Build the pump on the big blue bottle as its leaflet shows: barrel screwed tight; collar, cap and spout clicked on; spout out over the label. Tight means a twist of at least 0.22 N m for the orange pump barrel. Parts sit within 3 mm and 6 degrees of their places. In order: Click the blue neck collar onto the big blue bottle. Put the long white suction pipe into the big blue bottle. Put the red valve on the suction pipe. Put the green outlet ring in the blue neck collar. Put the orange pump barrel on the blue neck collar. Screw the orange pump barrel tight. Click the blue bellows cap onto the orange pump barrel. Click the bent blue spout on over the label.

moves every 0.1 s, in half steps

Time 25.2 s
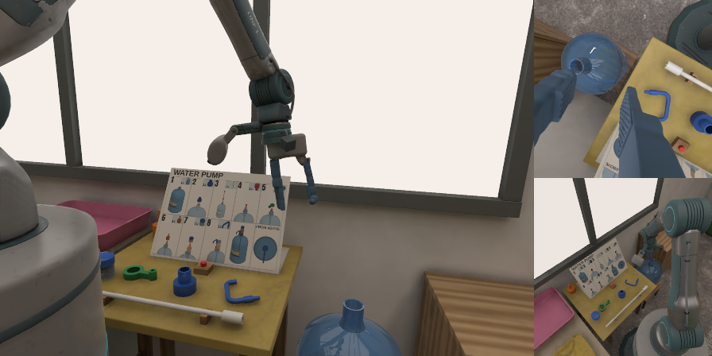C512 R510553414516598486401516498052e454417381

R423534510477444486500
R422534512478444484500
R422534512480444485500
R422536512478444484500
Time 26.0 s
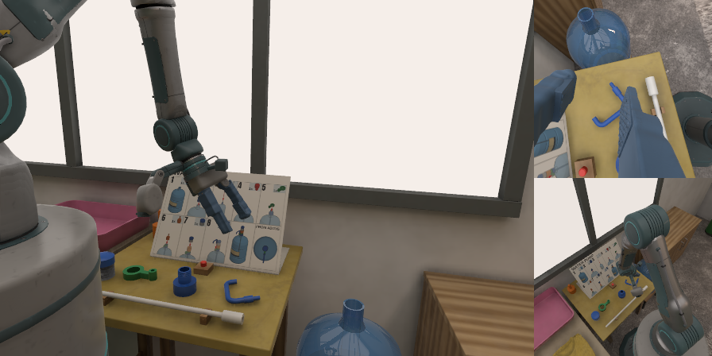C512 R479569419552584485442521422052e436422403

R425540515478444484500
R427540515480444485500
R427540515480444485500
R427542515478444484500
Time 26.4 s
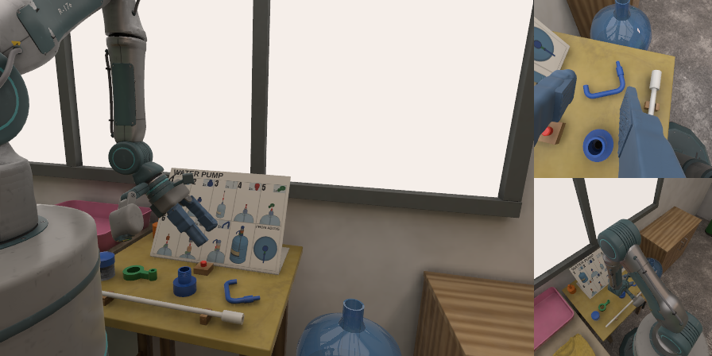C512 R463578423566575497481513403052e422432418

R420548517478446484500
R418554517481452487500
R427556515486464491500
R445554513491478495500
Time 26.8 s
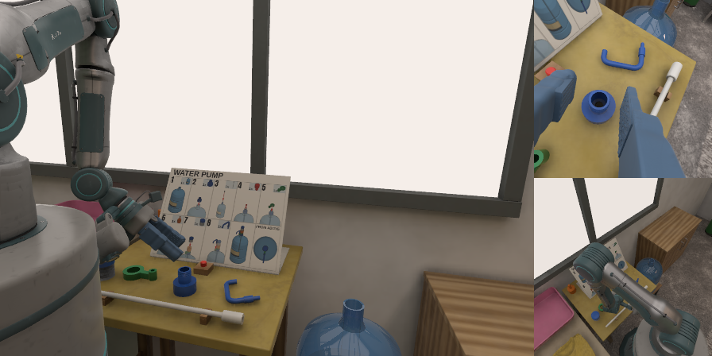C512 R448589427571570509513500401052e403448430

R471542509496490499500
R492528504
R502512501
hold
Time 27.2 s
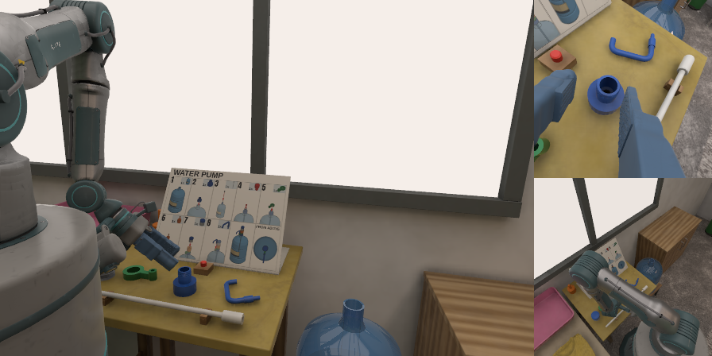C512 R445595428571569510515499401052e398456434

R501498498
hold
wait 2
R501496496
hold
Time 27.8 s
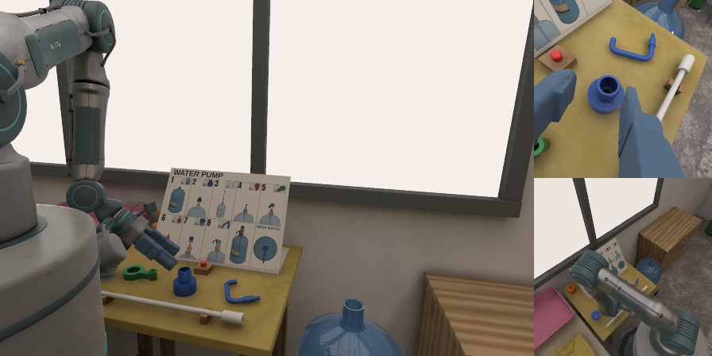C512 R445595428571570510515499401052e398455434

R501496496
hold
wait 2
R513506500
R527516503501498498500
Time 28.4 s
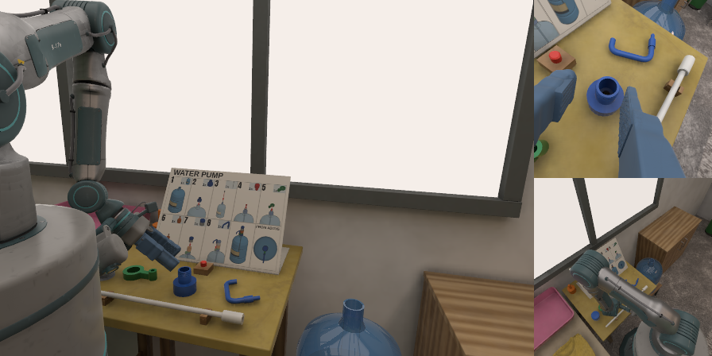C512 R447595428571569510515499401052e399456434

R537532504
R537542504
R530538504
R520526503502500501500
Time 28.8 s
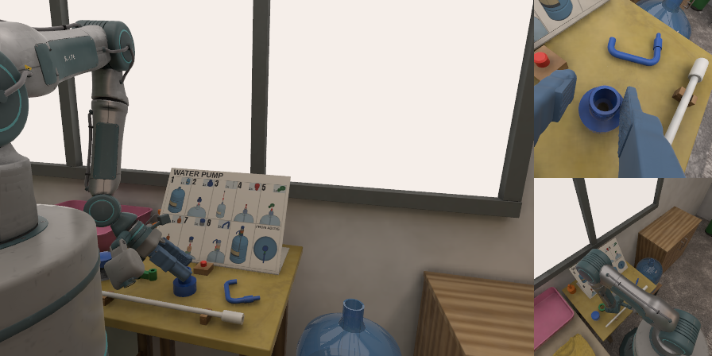C512 R454604430572569511516499401052e407464438

R510514501
R506506502
hold
hold
R501498498500500500468
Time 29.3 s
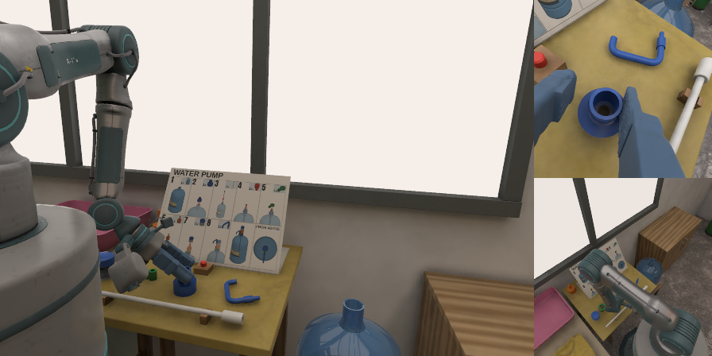C512 R455605430571569511516500401052e409467438

hold
hold
hold
hold
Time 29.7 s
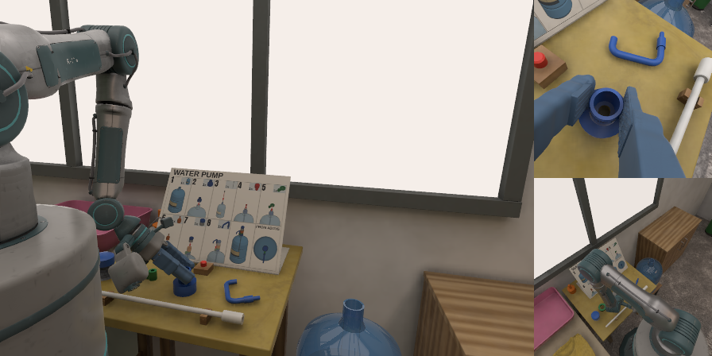C512 R455605430571569511516500401032e409467438

hold
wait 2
R501492498
R501484498
R508468496
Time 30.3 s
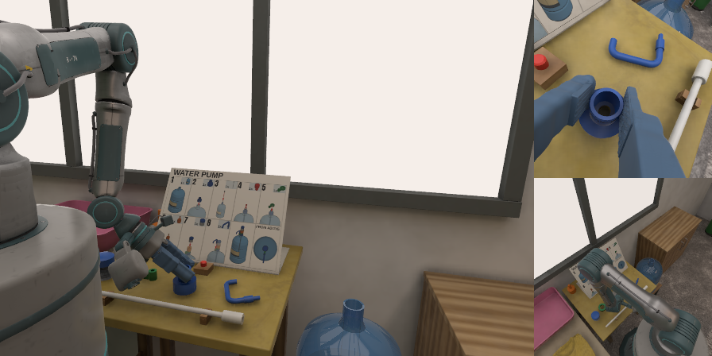C512 R455603430571569511516500401032e409465438

R521454494500502500500
R552450490500504500500
R581452485500508500500
R605462483500514500500
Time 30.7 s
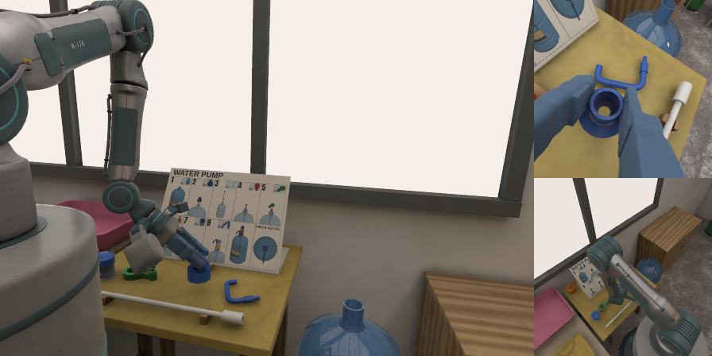C512 R467594429571570508512500401032e420455433

R614472482501516498500
R618482481501518498500
R619488479501520498500
R619494479501520498500
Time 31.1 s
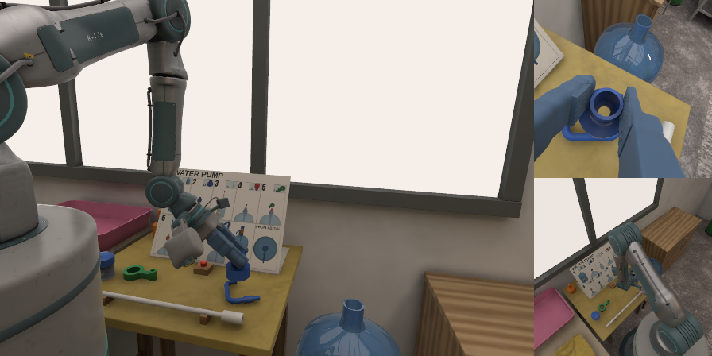C512 R492591425572570498498499400032e442451424

R618496481501518498500
R618498481501518498500
R616498480503520499500
R616500482503520499500
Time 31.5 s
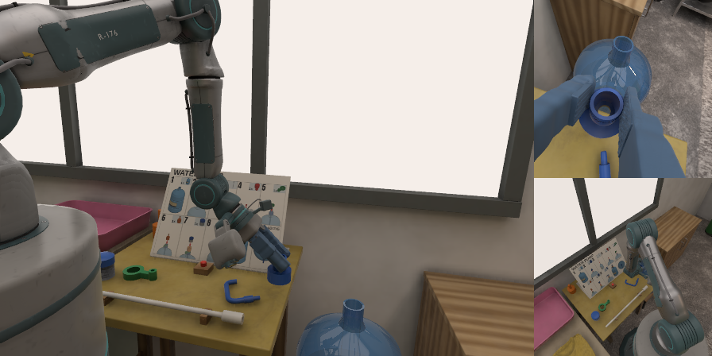C512 R517591421571569489484500401032e459452415

R616504482500518500500
R615508484500516500500
R611510485501514498500
R596516486501510498500
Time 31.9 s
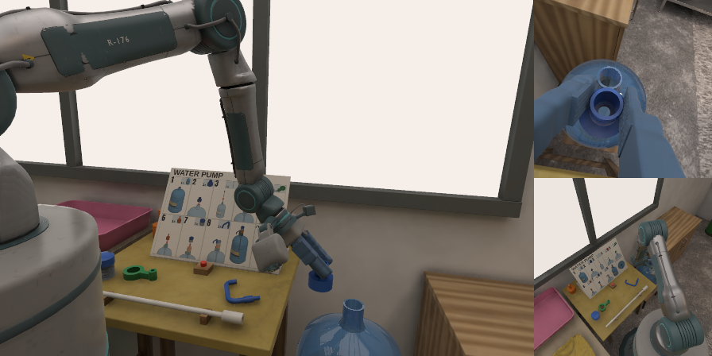C512 R542594418569569480473499404032e472458408

R573520489501506498500
R544522496
R517520499
R502512501
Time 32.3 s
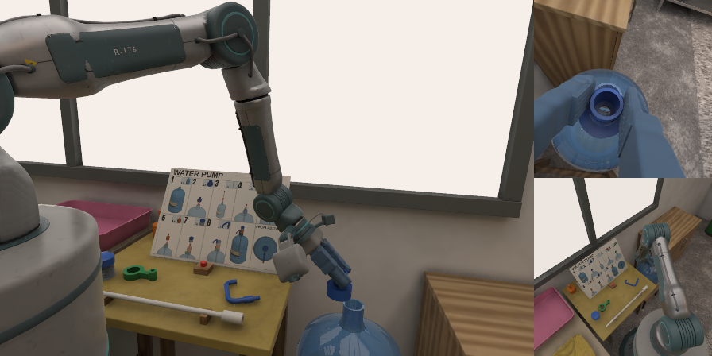C512 R550599416569569479471500404032e478465405

hold
hold
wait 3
R496496501
R493496502
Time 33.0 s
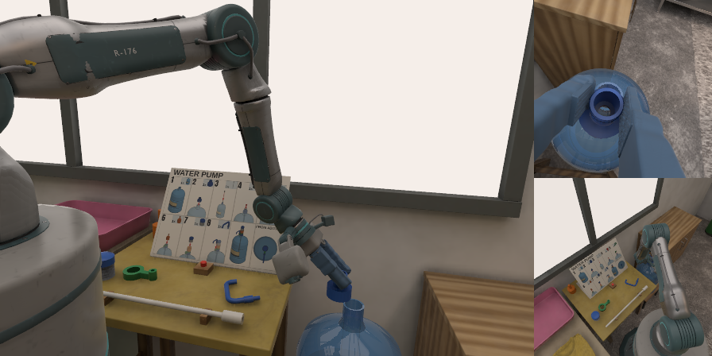C512 R550599417569569479471500404032e478466405

hold
hold
hold
R510498495
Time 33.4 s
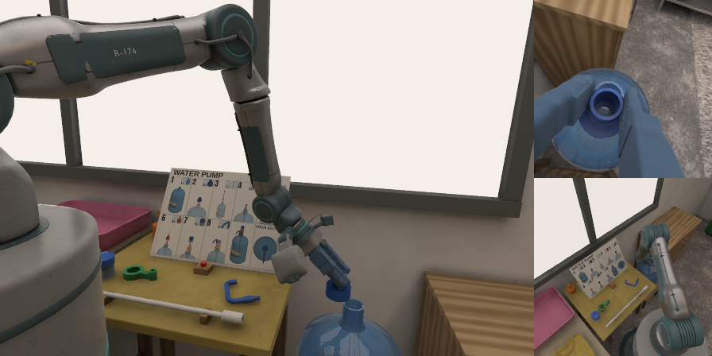C512 R550599417569569479471500404032e477466406

R520500492
R529502489
R532502487
R527504488
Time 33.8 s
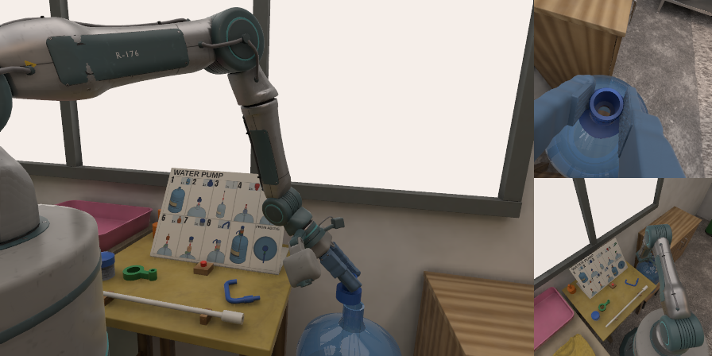C512 R557600415569569479471500404032e480468403

R520504490
R512504496
R504504499
R498502499501500498500
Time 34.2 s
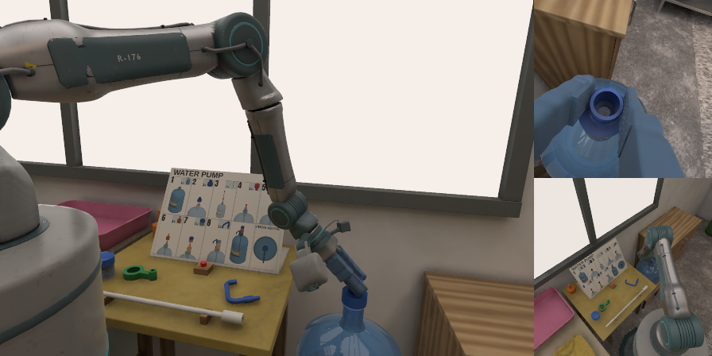C512 R559602414569569479471500404032e482470402

hold
hold
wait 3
R499498497
R499502497
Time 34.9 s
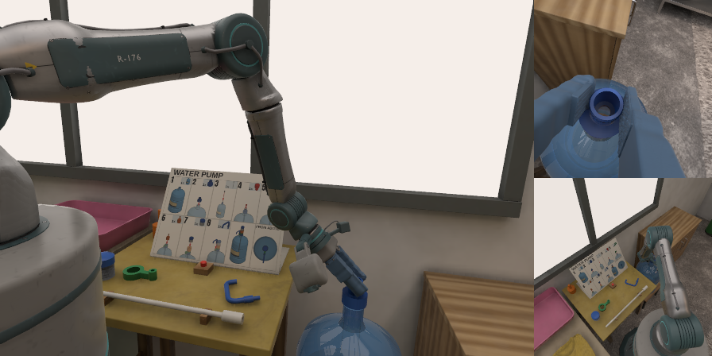C512 R559602414570569479471500404032e482470402

R496506499
R496508499
R498506499
R498506499
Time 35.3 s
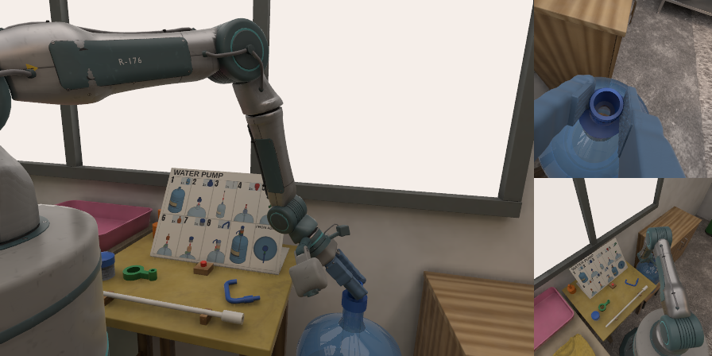C512 R559604414570569479471500404032e483472402

R496508499
R496508499
R498508499
R498506499
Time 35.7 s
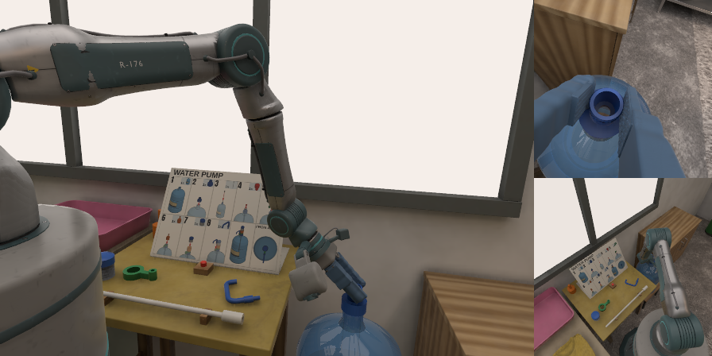C512 R559606414570569479471500404032e483474403

R498506499
R498506499
R496504499
hold
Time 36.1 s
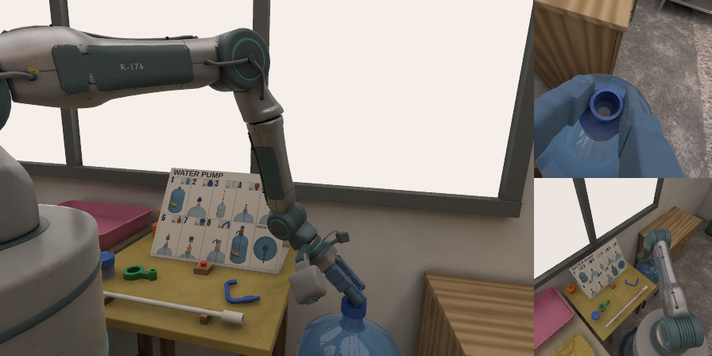C512 R559608414570569479471500404032e483476403

R496498499
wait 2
R498500499
R498502499
R497506497
R497508497
R497512497
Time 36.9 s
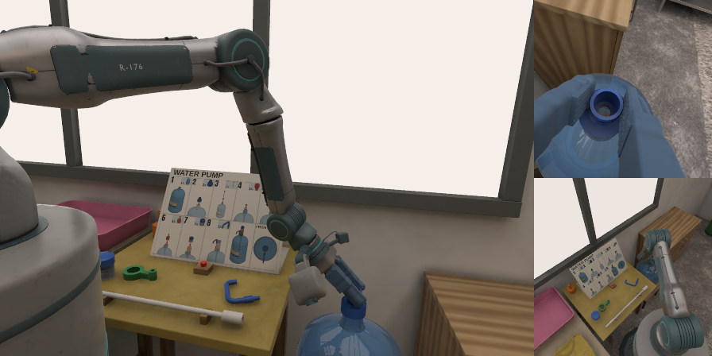C512 R559608414570569480471501404032e483477403

R497514497
R497518497
R497520495
hold
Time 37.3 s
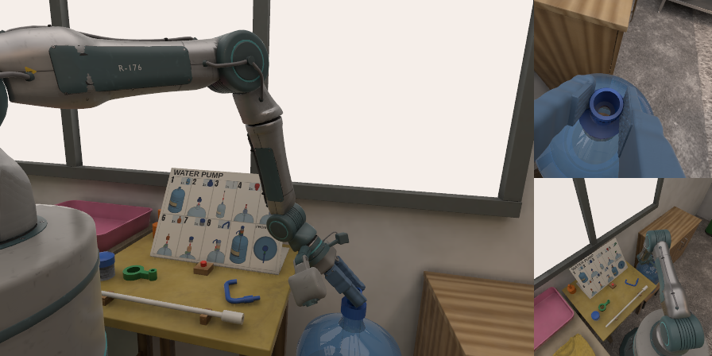C512 R559608414570568480471501404032e484477403

hold
R497514497
R497510497
R496506499
R498502499499500502512
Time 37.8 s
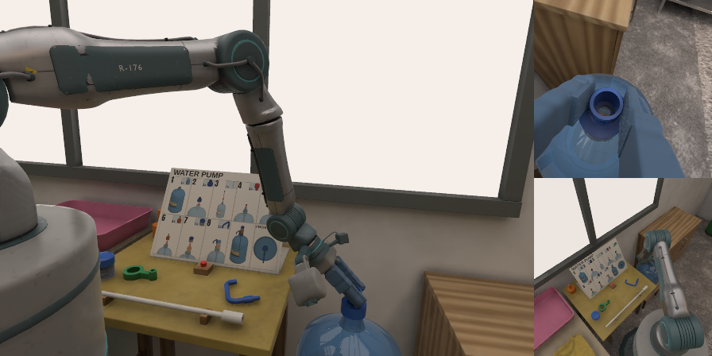C512 R559608414570568480471501404032e484477403

hold
hold
R498500499
hold
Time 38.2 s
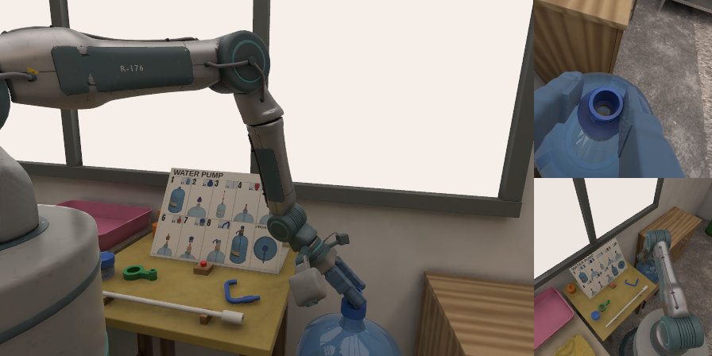C512 R559609414569569479471500404044e484477403

R497494497
R496490494
hold
hold
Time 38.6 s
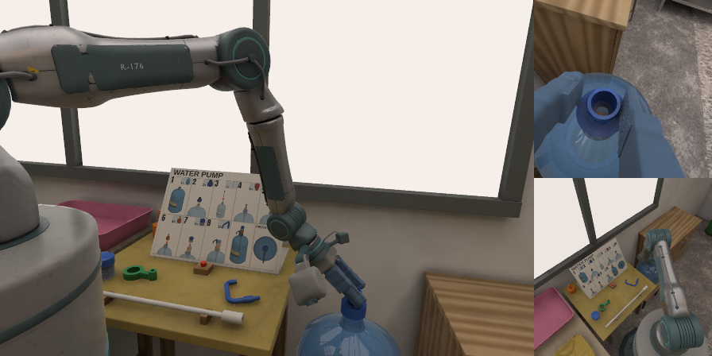C512 R559608413569569479471500404044e484476403

hold
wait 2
R494492500
R491484501
R482470502
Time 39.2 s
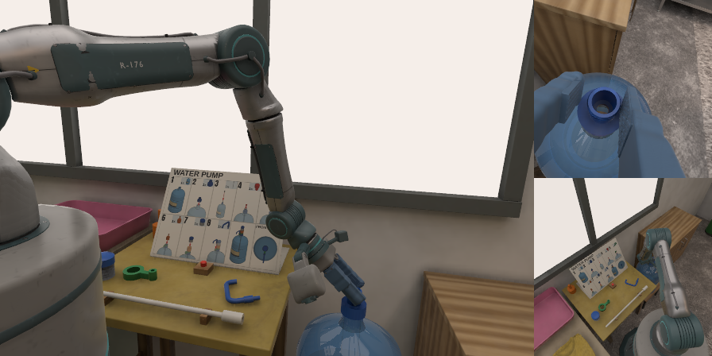C512 R558606413569569479471500404044e483475403

R473458504499500502500
R453446503501500509500
R429442497502500518500
R408454484507500536500
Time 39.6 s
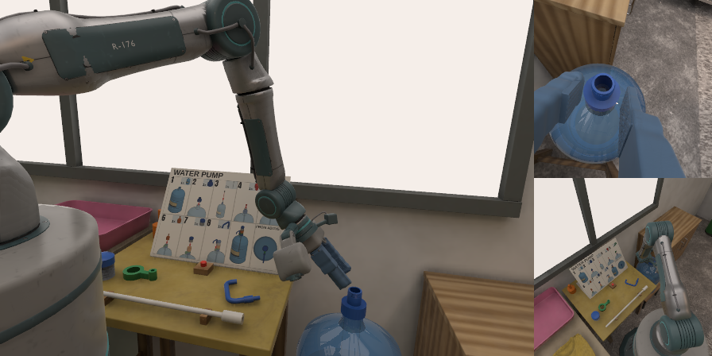C512 R547596414563575481472499404044e478462403

R396472476508502551500
R403484474510502552500
R417494476509502547496
R429500478507500541500
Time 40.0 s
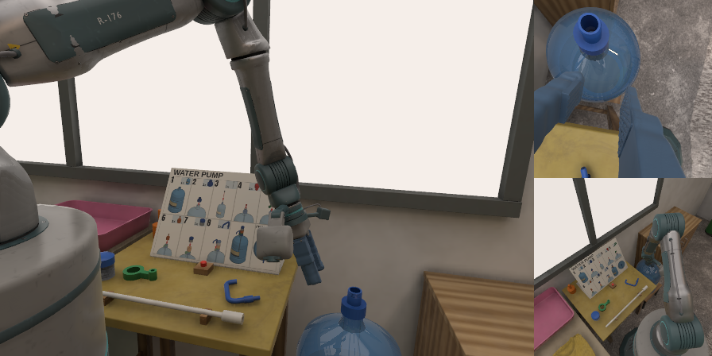C512 R528593408533593485472494404044e475447395

R439502479507500536500
R444502479506500532500
R444502479506500532500
R440504478506502534500
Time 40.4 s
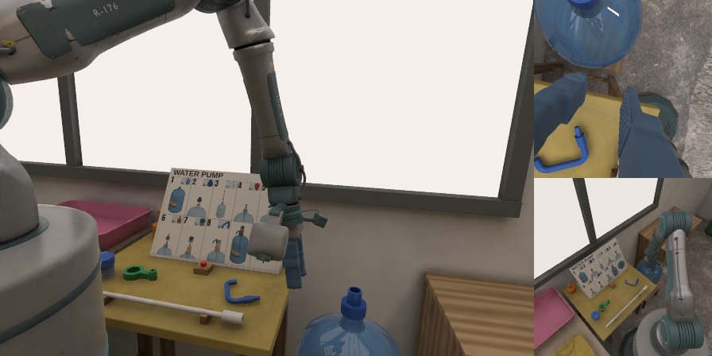C512 R517594404512599488473492404040e477443390

R434506478507502536500
R422510474507500542500
R411514470509500547500
R413522471509500543500
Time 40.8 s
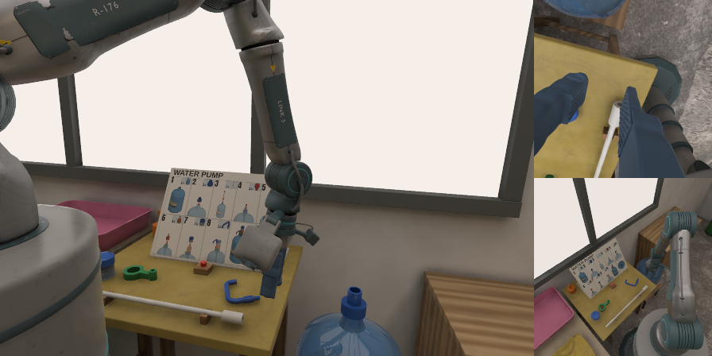C512 R501597398482598493476489404040e480444385

R424528474506500532500
R449528483504500520500
R472522490
R491512497
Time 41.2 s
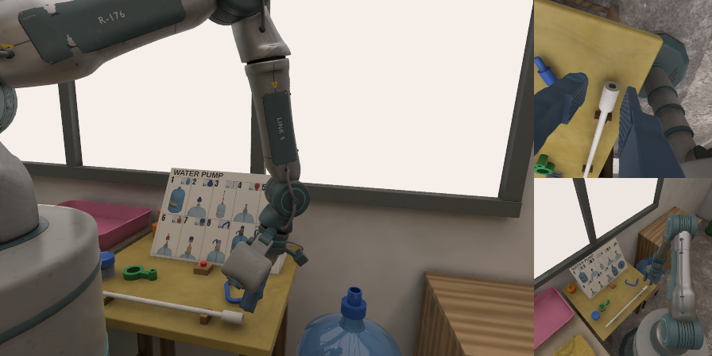C512 R492602395471595495477488403040e484449384

hold
R498498499
hold
R496500499
R492508497
R486520497
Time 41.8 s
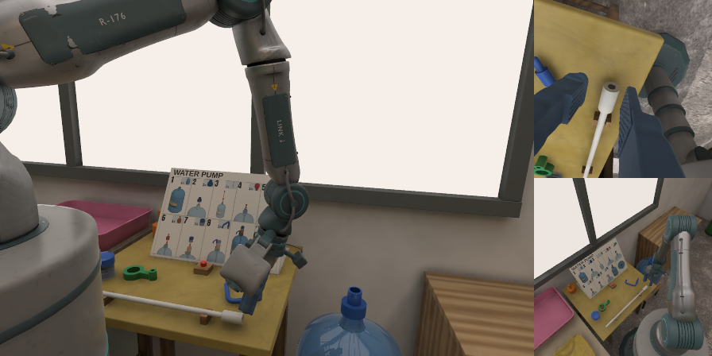C512 R491603395471595495477488403040e485451384

R484534497
R486542497
R490536499
R492524499
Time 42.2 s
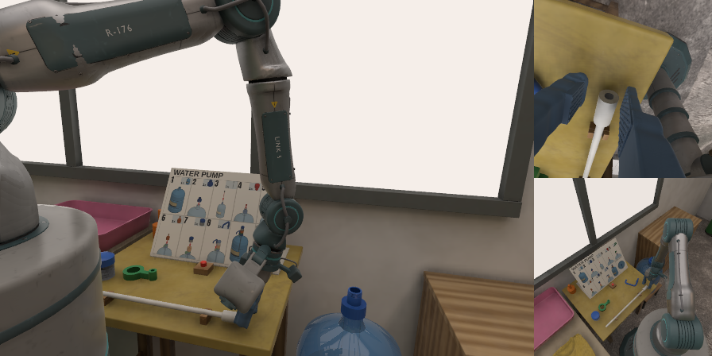C512 R489611395470595495477488403040e487457387

R494512500
R495506503
hold
hold
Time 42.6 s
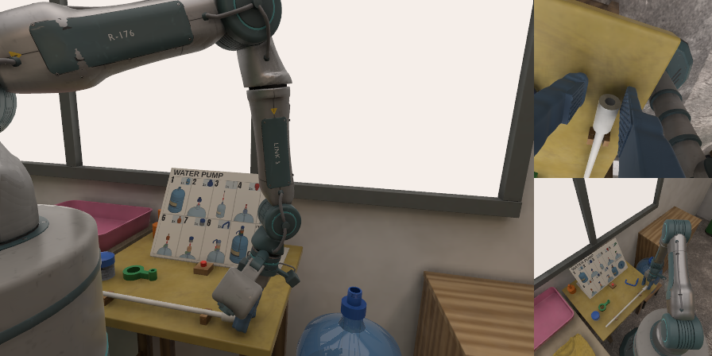C512 R488614396470595495477488403040e488459387

R500496500500500500460
hold
R498498499
hold
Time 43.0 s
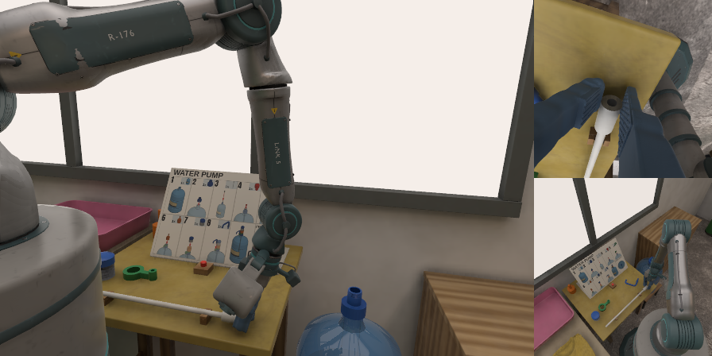C512 R488613396470595495477488403022e488459387

hold
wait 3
R498492499
R498484499
R498472499
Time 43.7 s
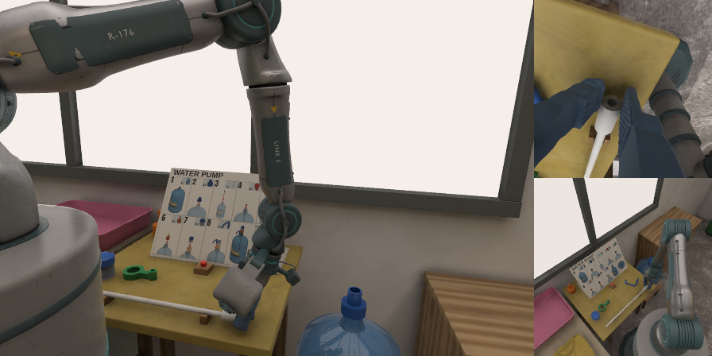C512 R489612396471595495477488403022e487458387

R496460499500502500500
R498440499
R503422499501500498500
R510402501500496494500
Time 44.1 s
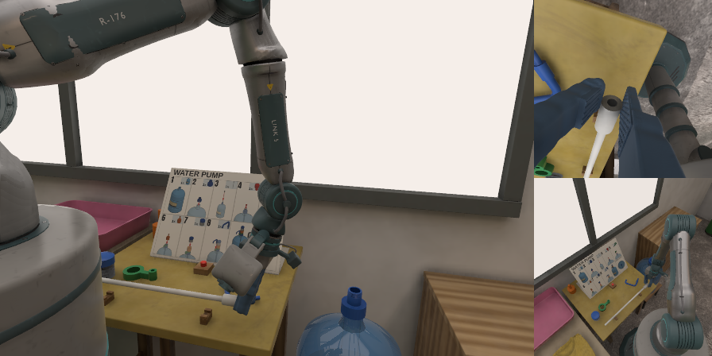C512 R489601396472596495476488404022e483448385

R516388501500494487500
R520380503496490482500
R522380499489484477500
R523384499482480473500
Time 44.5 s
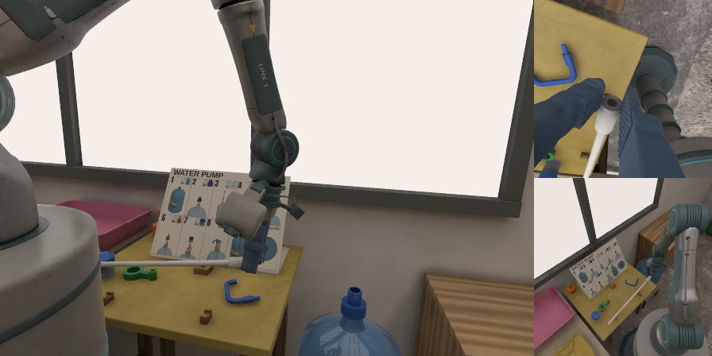C512 R494577396485598491482488402022e469427380

R525390500481478468500
R527394501482478465500
R528396499483480463500
R529396501484482461500
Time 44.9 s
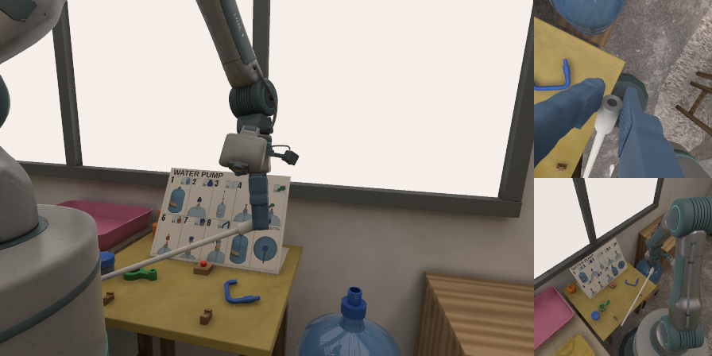C512 R500555396512597479493479402022e451413377

R529398501486484459500
R532402505491486459500
R536404506495486458500
R544404508498488457500
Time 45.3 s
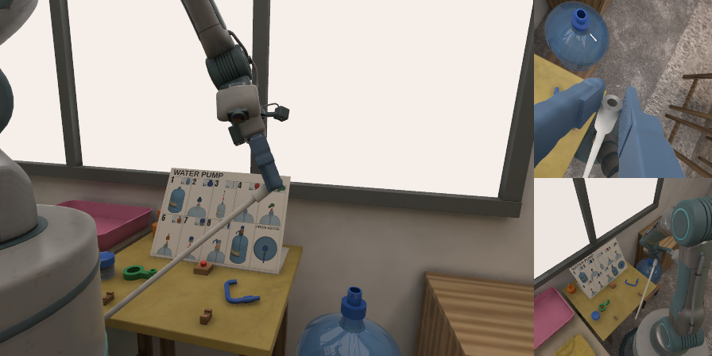C512 R507534397542587475497474403022e436404371

R547406512500488456500
R552410514503490454500
R557412517505492455500
R565416520509492455500
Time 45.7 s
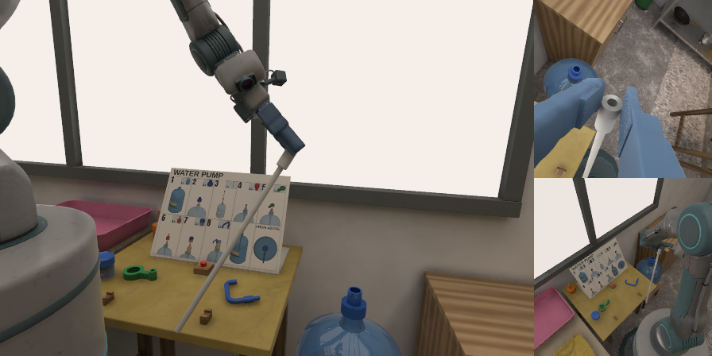C512 R518516401569570481497477403022e429401366

R572418524511490455500
R578424526513490456500
R585428529514490458500
R595436532515492461500
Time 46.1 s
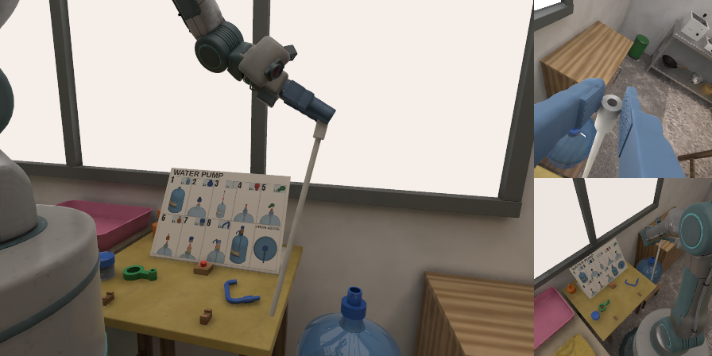C512 R535500407588547492498488401022e431401366

R600444536516494465500
R592458533513496475500
R578470526510498482500
R552480515506500489500
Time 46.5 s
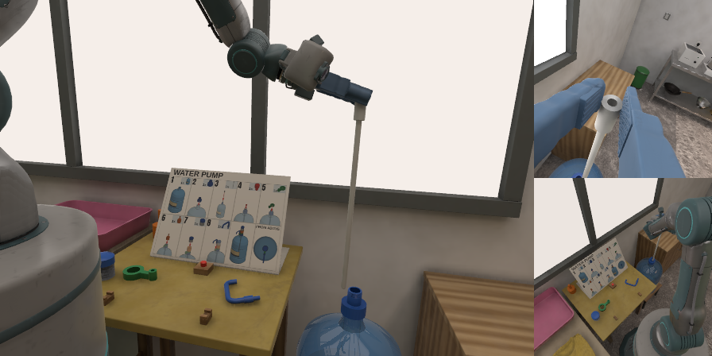C512 R555491414595530499500498400022e440405370

R528488510504500495500
R511494504
hold
hold
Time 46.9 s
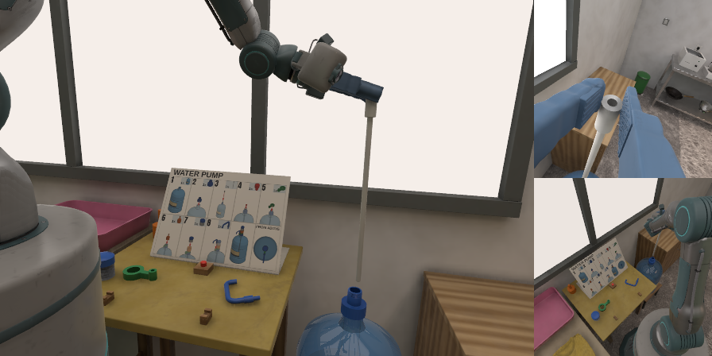C512 R559490416596528499500500400022e442407371

R497498497
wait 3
R497496497501500498500
hold
hold
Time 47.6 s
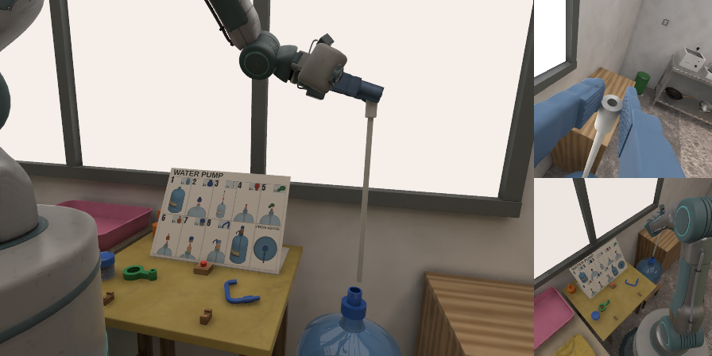C512 R559490415596528500500500400022e442407371

hold
R496500501
R497504501499500502500
R497508501497500503500
R500508500
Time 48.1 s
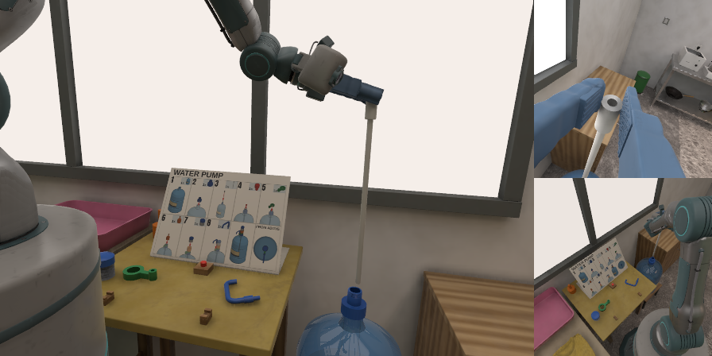C512 R559491416596529499500499400022e443407372

R500508500499500502500
R500508500499500502500
R498508499499500502500
R496508501
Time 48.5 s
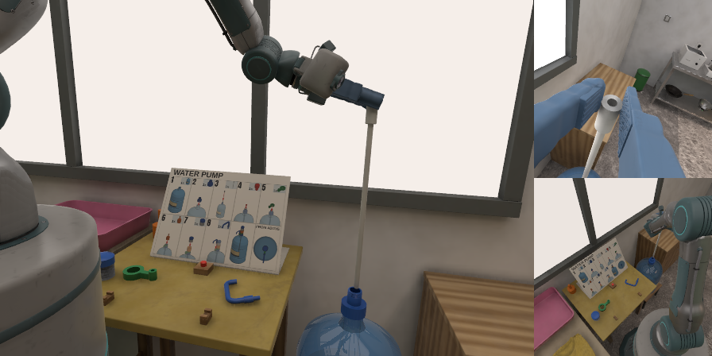C512 R560494416595530499500498400022e444408373

R496508499
R496510499
R496510499
R496508499
